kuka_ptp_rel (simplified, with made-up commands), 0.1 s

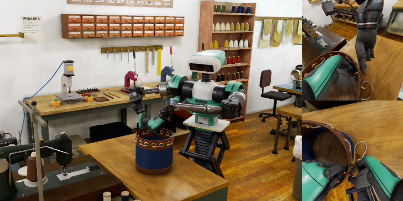R joints 74 61 -67 104 105 -83 107, 442 -144 1033, -28 85 -45, 27 -38 -88, 0, tips 15 37 124, 16 55 126, 7 44 65, -10 41 57, -21 40 52. L joints 93 16 -87 79 102 -61 17, 470 -118 1036, -40 -11 -91, -61 77 18, 1, tips 16 -35 125, 16 -57 125, 7 -45 63, -10 -43 56, -22 -42 51. Torso joints 299. Base. Camera 2010 835 1708, -81 -52 -25, -54 84 2

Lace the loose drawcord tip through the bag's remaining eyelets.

L: GRIP(3.9)
L: SET_thumb({thumb_x 0.0, thumb_y 1.0, thumb_z 0.0})
L: SET_index({index_x -0.5, index_y -1.7, index_z 0.0})
